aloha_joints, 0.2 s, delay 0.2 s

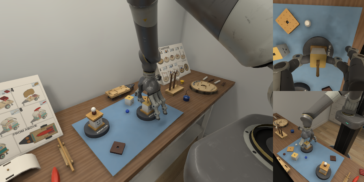R joints -36 48 -45 113 39 49 109, 557 -1 866, 0 0 -100, -96 -29 0, 39, tips 0 -33 158, 30 94 177, 0 29 160, -30 94 176. Torso joints 797. Base. Camera 48 324 1297, 78 -39 -49, -45 -89 0
[-0.632, 0.843, -0.783, 1.967, 0.689, 0.849, 1.905, 0.25, 0.000, -0.033, 0.158, 0.030, 0.094, 0.177, 0.000, 0.029, 0.160, -0.030, 0.094, 0.176, 0.797, 0.000, 0.000, 0.000]

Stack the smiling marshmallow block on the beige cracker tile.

[-0.633, 0.842, -0.783, 1.968, 0.690, 0.848, 1.905, 0.30, 0.000, -0.037, 0.158, 0.030, 0.094, 0.177, 0.000, 0.033, 0.160, -0.030, 0.095, 0.176, 0.797, 0.000, 0.000, 0.000]
